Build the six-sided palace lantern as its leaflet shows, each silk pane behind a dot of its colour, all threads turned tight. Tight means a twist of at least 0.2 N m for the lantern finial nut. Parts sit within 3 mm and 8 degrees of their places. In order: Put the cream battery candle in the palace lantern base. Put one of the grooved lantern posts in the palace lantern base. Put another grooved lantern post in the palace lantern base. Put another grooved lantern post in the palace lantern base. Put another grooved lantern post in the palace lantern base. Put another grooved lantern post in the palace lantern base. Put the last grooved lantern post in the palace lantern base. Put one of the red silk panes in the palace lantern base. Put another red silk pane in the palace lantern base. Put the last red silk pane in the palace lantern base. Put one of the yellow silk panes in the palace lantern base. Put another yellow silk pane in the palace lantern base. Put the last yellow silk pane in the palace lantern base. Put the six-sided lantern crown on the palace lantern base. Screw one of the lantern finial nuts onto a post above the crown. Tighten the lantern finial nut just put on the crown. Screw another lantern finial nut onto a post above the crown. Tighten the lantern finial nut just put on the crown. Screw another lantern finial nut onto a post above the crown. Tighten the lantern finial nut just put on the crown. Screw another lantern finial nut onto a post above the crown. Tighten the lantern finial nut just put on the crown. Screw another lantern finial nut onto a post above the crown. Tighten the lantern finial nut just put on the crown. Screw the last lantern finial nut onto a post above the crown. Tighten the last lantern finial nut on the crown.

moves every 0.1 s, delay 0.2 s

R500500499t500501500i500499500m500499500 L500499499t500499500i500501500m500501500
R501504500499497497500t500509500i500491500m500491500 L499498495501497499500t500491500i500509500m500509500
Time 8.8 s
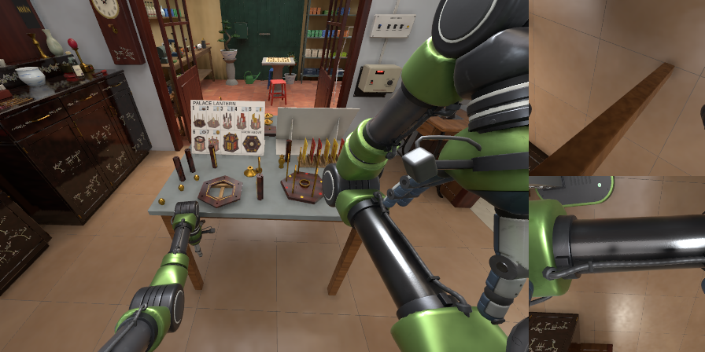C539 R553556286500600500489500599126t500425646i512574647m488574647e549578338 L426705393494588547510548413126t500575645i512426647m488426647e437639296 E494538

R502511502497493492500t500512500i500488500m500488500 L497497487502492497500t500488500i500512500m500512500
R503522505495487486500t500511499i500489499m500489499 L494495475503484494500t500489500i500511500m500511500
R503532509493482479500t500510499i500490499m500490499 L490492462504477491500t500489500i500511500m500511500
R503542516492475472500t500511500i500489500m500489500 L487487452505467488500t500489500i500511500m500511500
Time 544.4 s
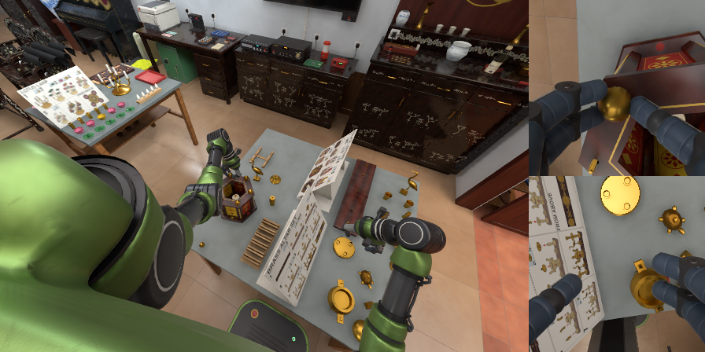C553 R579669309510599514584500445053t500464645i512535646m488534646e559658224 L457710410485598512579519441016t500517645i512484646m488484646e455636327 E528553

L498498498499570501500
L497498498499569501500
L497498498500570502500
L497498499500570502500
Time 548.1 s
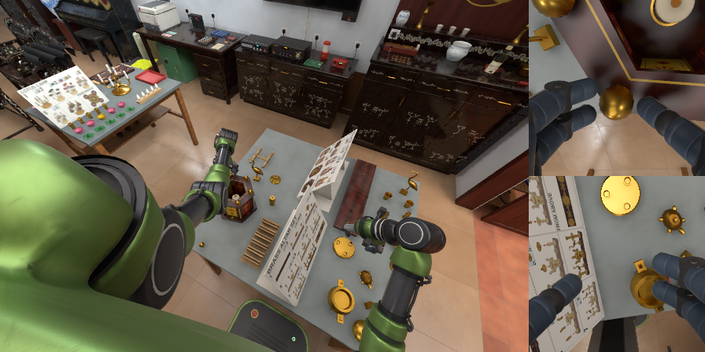C553 R579669309510599514584500445053t500464645i512535646m488534646e559658224 L456710410512598515434519427030t500524645i512477647m488477647e459634329 E528553

L502498498499428499500
L502498499500428499500
L502498500500428499500
L501499500499427499500
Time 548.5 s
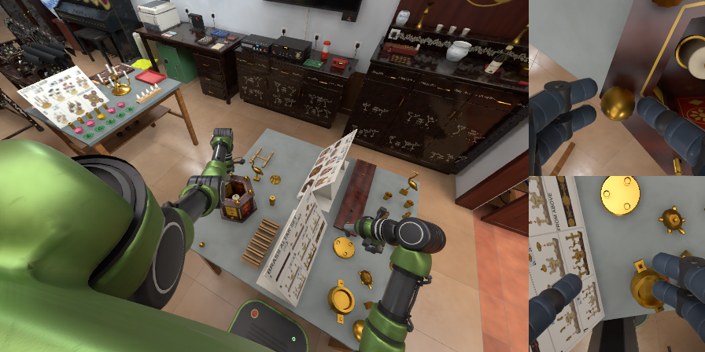C553 R579669309510599514584500445053t500464645i512535646m488534646e559658223 L457710410495598518524519405030t500524645i512477647m488477647e456632331 E528553

L501499500499427498500
L500498500499427497500
L500498500500428497500
L500498500500428497500
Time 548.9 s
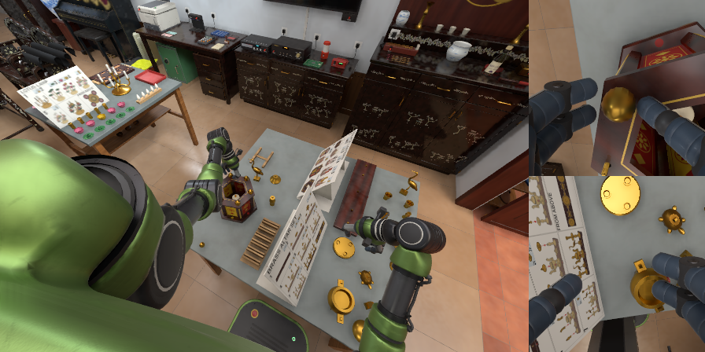C553 R579669309510599514584500445053t500464645i512535646m488534646e559658223 L457710410484598508589518457030t500524645i512477647m488477647e454635328 E528553

L500498500501432497500
L500498500501452497500
L500499499501475498500
hold
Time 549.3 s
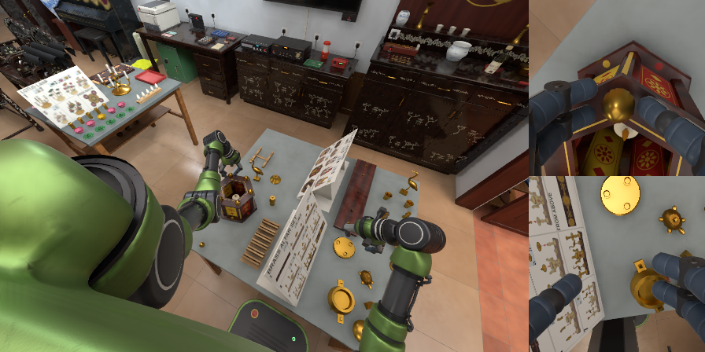C553 R579669309510599514584500445053t500464645i512535646m488534646e559658224 L457709411486599494591515538030t500524645i512477647m488477647e454641321 E528553

hold
hold
L501499498501501501500t500496500i500504500m500505500
L502499498t500495500i500505500m500506500
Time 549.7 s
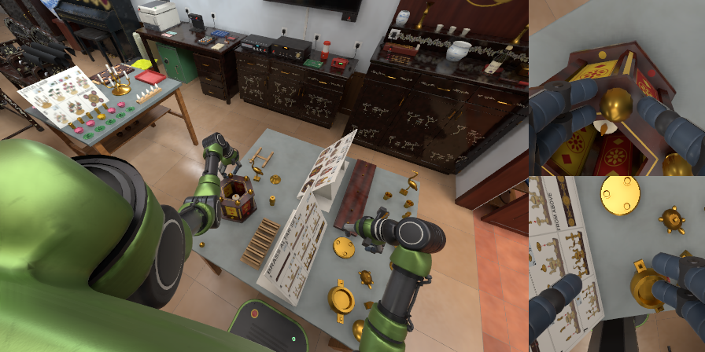C553 R579669309510599514584500445053t500464645i512535646m488534646e559658224 L457710411489599493586514550030t500524645i512477647m488477647e454642320 E528553

Lt500495500i500505500m500506500
Lt500495500i500505500m500506500
L501499499t500495500i500505500m500501499
Lt500501500i500505500
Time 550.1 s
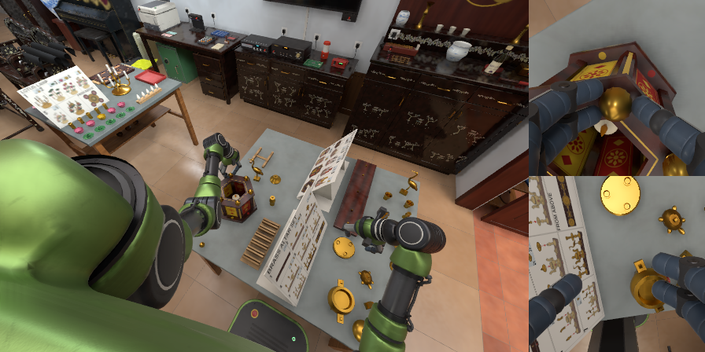C553 R579669309510599514584500445053t500464645i512535646m488534646e559658224 L457710411488599493586514549021t500519645i512482647m488482647e454642320 E528553

Lt500499500i500501500m500503499
L501499499500501500500t500487495i500509496m500513496
L501498499500511500500t500476488i500517492m500522492
L502498498500523500500t500470483i500523489m500527488
L502498498500540500500m500527488
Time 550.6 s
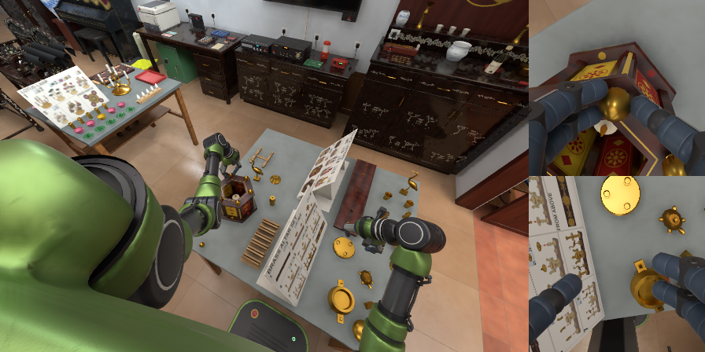C553 R579669309510599514584500445053t500464645i512535646m488534646e559658224 L457710411488599493586514549017t500517646i512485647m488482647e454642320 E528553

L501498497500552500500t500473485
L501498496500560500500
L500497496500563500500
L500498497499564500500
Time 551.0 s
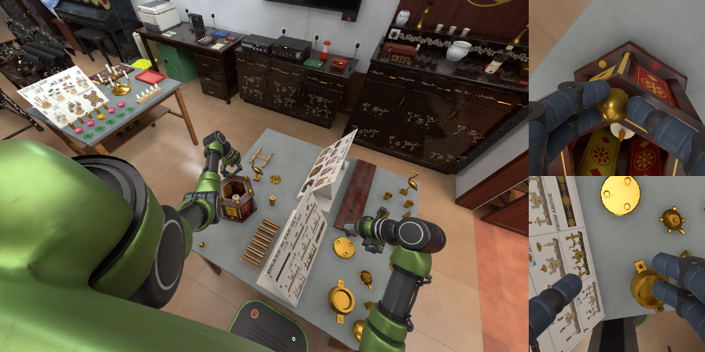C553 R579669309510599514584500445053t500464645i512535646m488534646e559658223 L458710411486599500599514503013t500515644i512487646m488483647e453637325 E528553

L499498497499564500500
L499498497499563500500
L499498497500563500500
L498498498500563500500
